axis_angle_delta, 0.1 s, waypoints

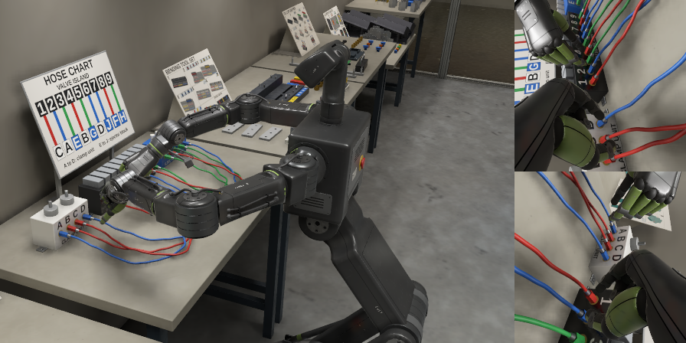R 613 119 940, 56 0 -83, 4 100 3, 13, tips 15 27 124, 15 67 126, 7 43 74, -10 41 65, -22 40 58. L 571 298 942, 57 11 -82, -24 97 -3, 18, tips 15 -24 124, 15 -70 125, 6 -43 74, -10 -40 66, -22 -39 60. Base. Camera -325 1544 1804, 31 -85 -43, -93 -36 5

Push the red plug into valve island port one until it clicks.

right position: -3.8 -7.0 0.2; rotation: 0.01 0.11 -0.99 4.9; gripper: 1.7; thumb: 0.0 -0.3 0.0; index: 0.0 0.1 -0.1; middle: 0.0 0.0 0.0; ring: 0.0 0.0 0.0; little: 0.1 -0.1 0.1
left position: -4.9 -0.1 0.4; rotation: -0.06 0.35 0.94 4.7; gripper: 2.3; thumb: 0.0 0.5 0.0; index: 0.0 -0.4 0.0; middle: 0.0 0.0 0.0; ring: 0.0 -0.1 -0.1; little: 0.0 0.0 0.0
base: 0.0 0.0 0.0
